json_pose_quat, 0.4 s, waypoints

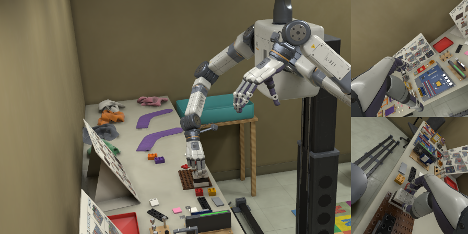R 378 -88 66, 1 1 -100, 6 100 1, 25, tips 16 27 124, 24 67 125, 7 67 124, -10 43 56, -22 41 51. L 308 451 537, 0 0 -100, -100 0 0, 96, tips 15 12 123, 21 -106 124, 4 -106 125, -13 -107 122, -28 -104 102. Base. Camera 715 1605 948, -14 -93 -34, -98 17 -7
{"right": {"position": [0.378, -0.088, 0.066], "rotation": [0.004, 0.030, 1.000, 0.005], "gripper": 0.025, "thumb": [0.016, 0.027, 0.124], "index": [0.024, 0.067, 0.125], "middle": [0.007, 0.067, 0.124], "ring": [-0.010, 0.043, 0.056], "little": [-0.022, 0.041, 0.051]}, "left": {"position": [0.308, 0.451, 0.537], "rotation": [0.001, -0.707, 0.707, -0.001], "gripper": 0.096, "thumb": [0.015, 0.012, 0.123], "index": [0.021, -0.106, 0.124], "middle": [0.004, -0.106, 0.125], "ring": [-0.013, -0.107, 0.122], "little": [-0.028, -0.104, 0.102]}, "base": [0.000, 0.000, 0.000]}

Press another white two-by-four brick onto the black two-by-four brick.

{"right": {"position": [0.377, -0.092, 0.051], "rotation": [0.001, 0.029, 1.000, 0.001], "gripper": 0.011, "thumb": [0.019, 0.059, 0.111], "index": [0.022, 0.051, 0.120], "middle": [0.005, 0.052, 0.118], "ring": [-0.010, 0.042, 0.056]}, "left": {"position": [0.311, 0.451, 0.537], "rotation": [0.000, -0.707, 0.707, 0.000]}}
